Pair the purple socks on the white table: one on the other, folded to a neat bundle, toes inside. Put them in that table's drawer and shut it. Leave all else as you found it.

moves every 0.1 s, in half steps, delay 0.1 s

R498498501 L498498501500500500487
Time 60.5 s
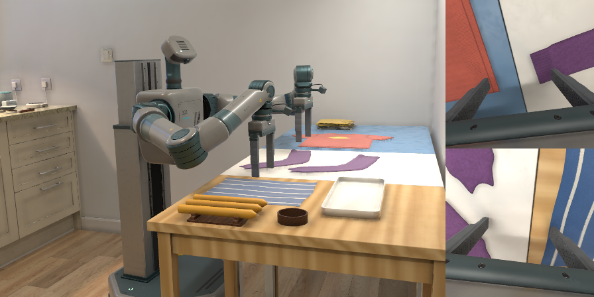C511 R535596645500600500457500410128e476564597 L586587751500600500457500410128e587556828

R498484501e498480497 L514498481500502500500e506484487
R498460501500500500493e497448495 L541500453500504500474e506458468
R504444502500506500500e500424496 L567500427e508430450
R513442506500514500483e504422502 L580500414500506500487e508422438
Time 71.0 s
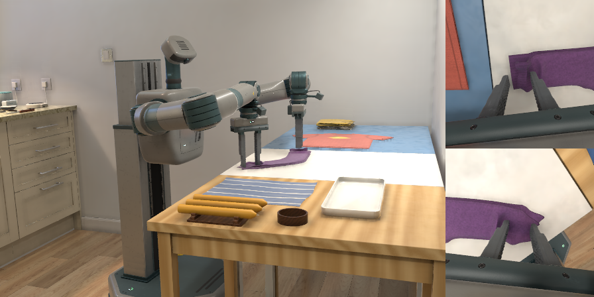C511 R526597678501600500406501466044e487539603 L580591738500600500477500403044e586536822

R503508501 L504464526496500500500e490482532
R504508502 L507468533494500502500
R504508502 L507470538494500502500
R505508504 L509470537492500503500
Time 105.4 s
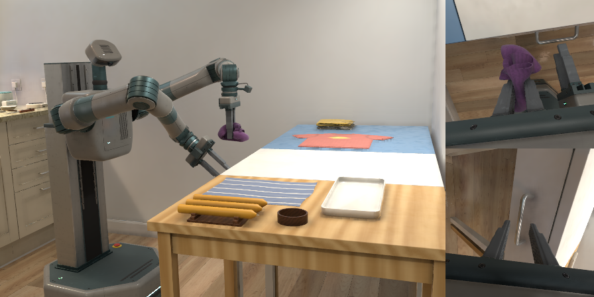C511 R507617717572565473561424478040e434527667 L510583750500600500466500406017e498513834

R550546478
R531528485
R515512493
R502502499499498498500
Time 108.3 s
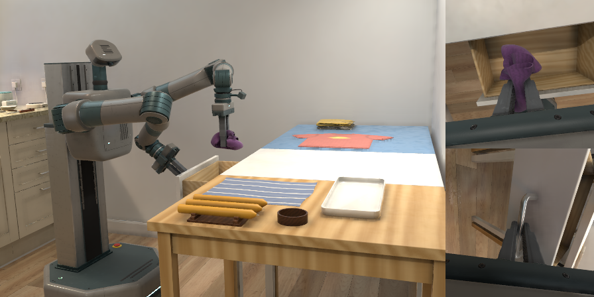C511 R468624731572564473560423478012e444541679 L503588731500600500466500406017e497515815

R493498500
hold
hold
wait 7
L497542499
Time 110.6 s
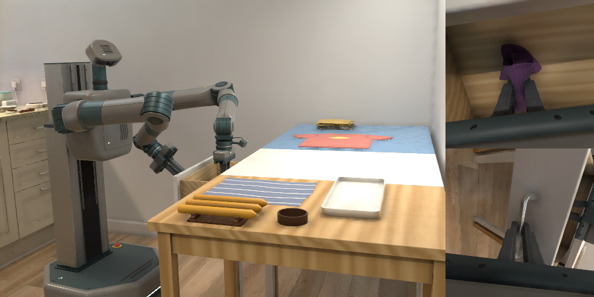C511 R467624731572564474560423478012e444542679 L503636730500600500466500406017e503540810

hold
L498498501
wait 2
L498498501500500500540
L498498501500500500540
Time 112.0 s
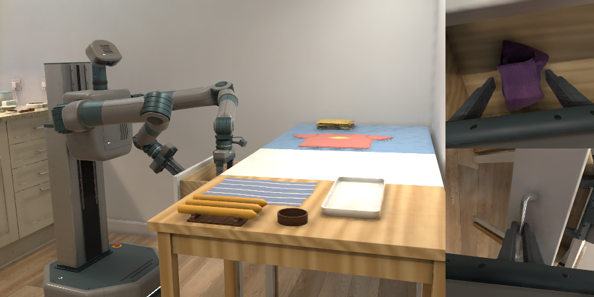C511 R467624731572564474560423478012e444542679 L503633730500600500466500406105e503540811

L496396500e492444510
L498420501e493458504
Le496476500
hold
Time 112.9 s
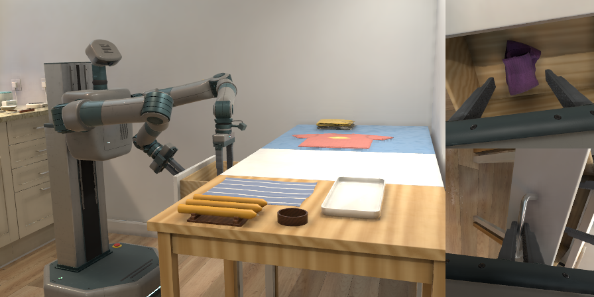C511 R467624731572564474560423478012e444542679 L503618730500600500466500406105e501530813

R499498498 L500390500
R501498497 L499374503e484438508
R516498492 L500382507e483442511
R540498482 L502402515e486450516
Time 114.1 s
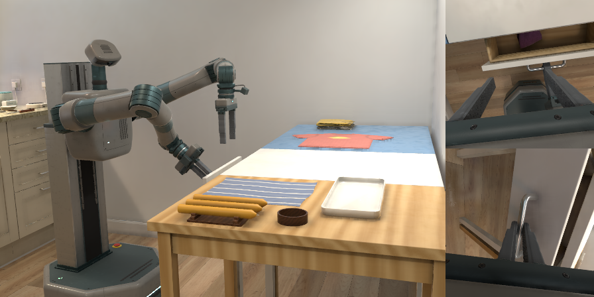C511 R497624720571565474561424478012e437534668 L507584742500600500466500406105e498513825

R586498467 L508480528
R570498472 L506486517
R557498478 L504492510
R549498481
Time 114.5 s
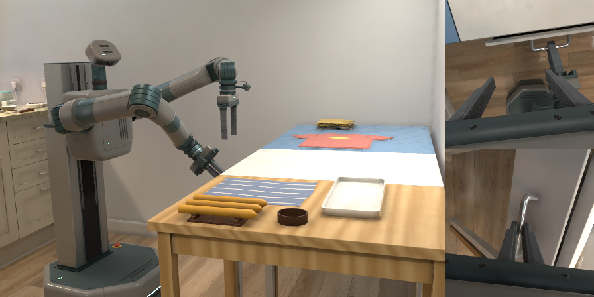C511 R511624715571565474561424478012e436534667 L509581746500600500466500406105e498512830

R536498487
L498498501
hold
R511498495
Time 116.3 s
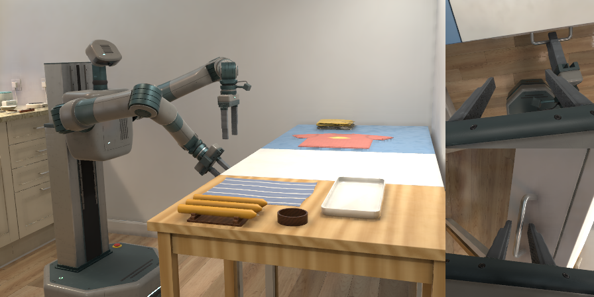C511 R514623714572565474561424478038e436534667 L509581746500600500466500406105e498512831

R435442524e487456499
R433440525e488450503
R437444523
R454460517
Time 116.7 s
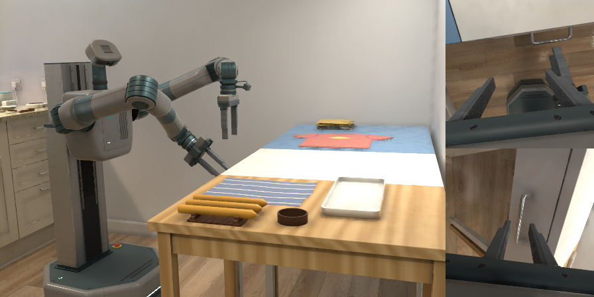C511 R503614718572564474560423478038e433527667 L509581746500600500466500406105e498512831

R475478509498500501503
hold
hold
hold
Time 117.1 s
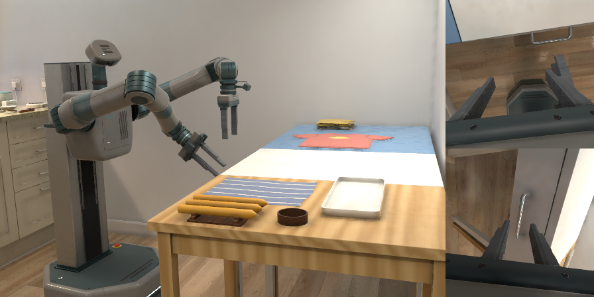C511 R499610719572564474560423478041e432522667 L509581746500600500466500406105e498512831

hold
hold
hold
hold
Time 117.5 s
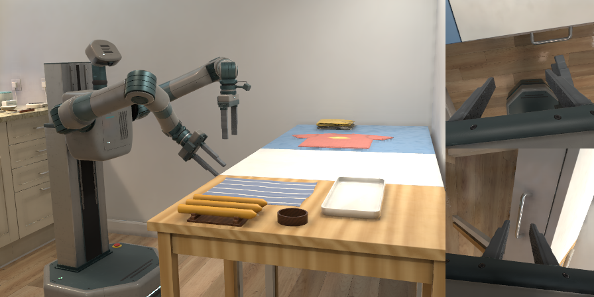C511 R499610719572564474560423478041e432522667 L509581746500600500466500406105e498512831

R497498499
hold
hold
hold
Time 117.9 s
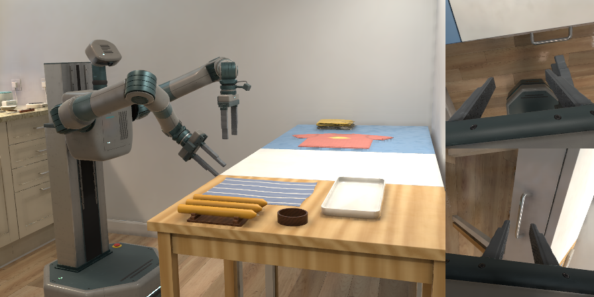C511 R499610719572564474560423478041e432522667 L509581746500600500466500406105e498512831

done
